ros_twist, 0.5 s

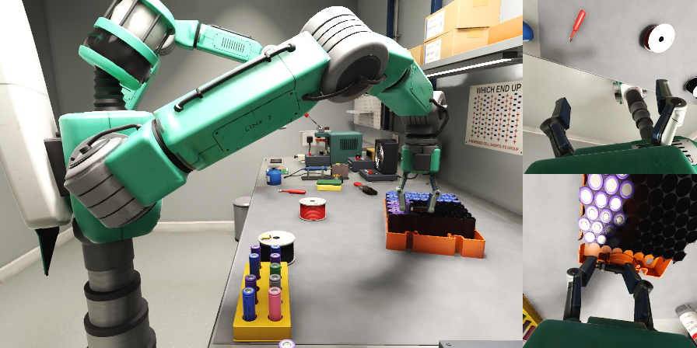R 637 -320 96, 0 0 -100, 69 -72 0, 43. L 524 145 260, 0 0 -100, 0 -100 0, 116. Base. Camera 1 -796 328, 44 87 -20, 89 -46 -3

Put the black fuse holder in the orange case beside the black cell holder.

right_twist: {linear: {x: -0.001, y: -0.001, z: -0.103}, angular: {x: 0.02, y: -0.01, z: 0.00}}
right_gripper: {position: 0.039}
left_twist: {linear: {x: 0.000, y: 0.000, z: 0.000}, angular: {x: 0.00, y: 0.00, z: 0.00}}
left_gripper: {position: 0.116}
cmd_vel: {linear: {x: 0.000, y: 0.000}, angular: {z: 0.000}}
